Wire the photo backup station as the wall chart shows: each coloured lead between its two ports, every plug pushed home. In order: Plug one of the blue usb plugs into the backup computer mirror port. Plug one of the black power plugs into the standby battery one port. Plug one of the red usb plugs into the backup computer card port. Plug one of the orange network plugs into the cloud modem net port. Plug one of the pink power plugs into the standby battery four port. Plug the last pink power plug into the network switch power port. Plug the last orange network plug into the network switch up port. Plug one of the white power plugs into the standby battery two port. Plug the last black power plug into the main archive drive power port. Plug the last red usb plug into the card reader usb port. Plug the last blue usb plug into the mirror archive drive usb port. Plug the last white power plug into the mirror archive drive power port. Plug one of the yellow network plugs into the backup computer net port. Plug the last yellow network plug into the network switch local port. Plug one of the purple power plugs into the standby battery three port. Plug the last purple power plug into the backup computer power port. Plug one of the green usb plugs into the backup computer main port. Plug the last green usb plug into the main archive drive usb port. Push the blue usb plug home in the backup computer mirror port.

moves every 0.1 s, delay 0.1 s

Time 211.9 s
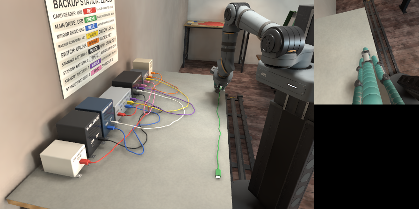C526 R596634572516567573592463515030e587525512

R500502500500500500500
hold
hold
R500502500500500500490
R500503500500500500490
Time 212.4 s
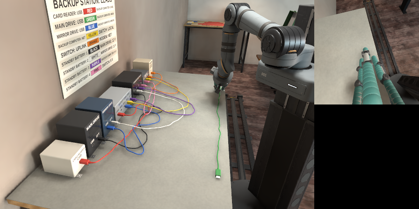C526 R596634572516567573592463514030e587526512

R500503500499500500490
R502502500499501500475
hold
R501501500500500500500
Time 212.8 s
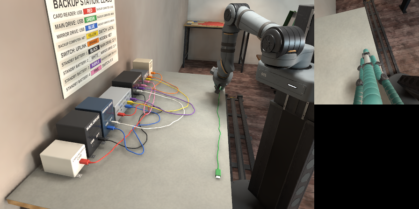C526 R596634572516567573592463514021e587526512

hold
hold
hold
hold
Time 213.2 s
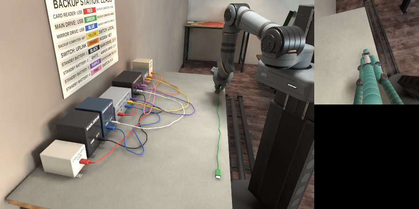C526 R596634572516567573592463514020e587526512

R498488500500499500500
R493475499500497500500
R482471498500493500500
R470475496500489500500
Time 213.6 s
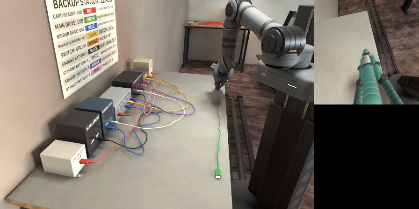C526 R594627572513567573591463518020e587521511

R460479495500485500500
R454481494500482500500
R453484493500482500500
R452487492500481500500
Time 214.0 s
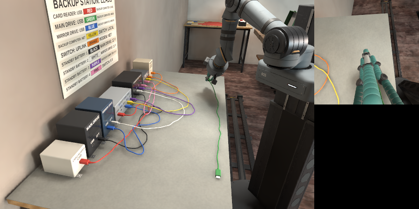C526 R577618570496567574585463538020e585512505

R453492491500481500500
R454495490500481501500
R455498490500481501500
R456499490500480500500
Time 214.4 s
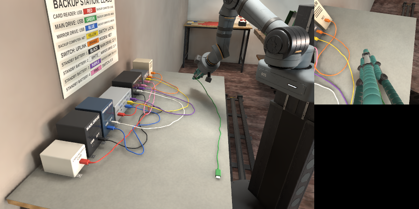C526 R556615566476567570571462560020e581508501

R456501489500480500500
R457501488499481501500
R460500488499481501500
R462500487500481501500
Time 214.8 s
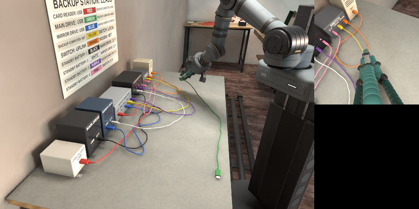C526 R537615561457567560551463578020e578509500

R463500486500481501500
R463500486500481501500
R464500486499480500500
R465500486499481500500
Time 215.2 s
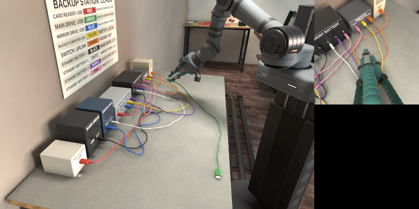C526 R521615554442567546527463589020e575510502

R465500486500481501500
R464500485500481501500
R467501482499481501500
R470501478499481501500
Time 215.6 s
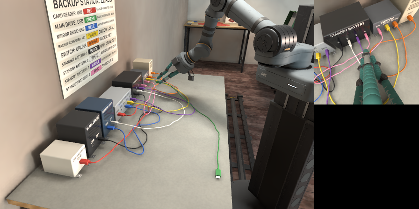C526 R506615548432567528501463593020e569511506

R475500469500482501500
R481499459500484500500
R486499451500485500500
R488500448500486500500e493499481
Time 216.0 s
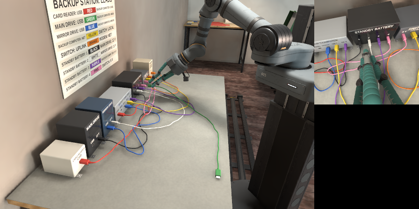C526 R496615533427567510478463590020e564512507

R489500448499489500500
R489499449
R488498449500502501500
R488498450501509501500
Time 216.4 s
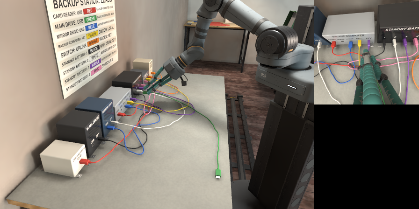C526 R490615510426567500467463587020e561510497

R489498451501513500500
R488499455500514500500
R483503467500512500500
R479507479500509500500
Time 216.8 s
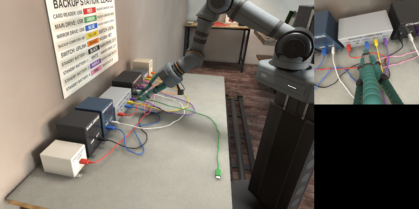C526 R485614490427567513483463591020e559510473

R479508491
R482508498500502500500
R489505502
R495502502
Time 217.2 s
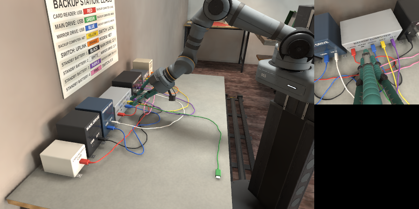C526 R477618486428567518489463592020e554515464

hold
hold
hold
R497509497501499500500
R494517495501498499500
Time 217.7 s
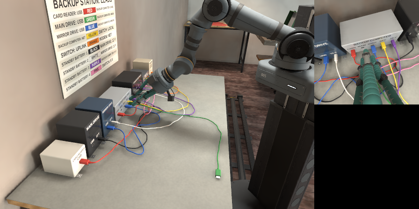C526 R476618487428567518489463592020e553516464

R492518495
R492515497
R492510498
R493505500
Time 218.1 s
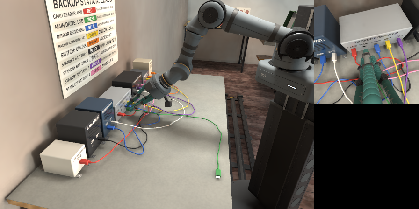C526 R473625485428567517487462592020e550522464

R494502500
R494500501
R494500501
R494500502
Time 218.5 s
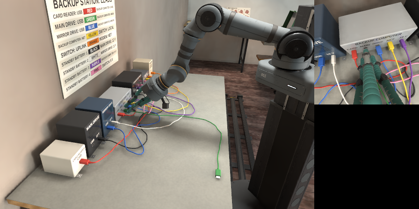C526 R470626485428567517487462592020e548524464

R493500502
R492500502
R490500502500500501500
R488500503
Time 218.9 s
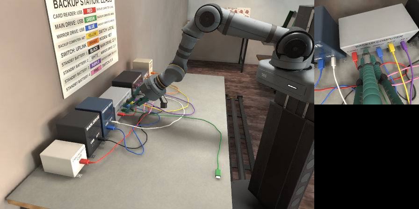C526 R468626485428568517487463592020e547524464

hold
hold
hold
hold
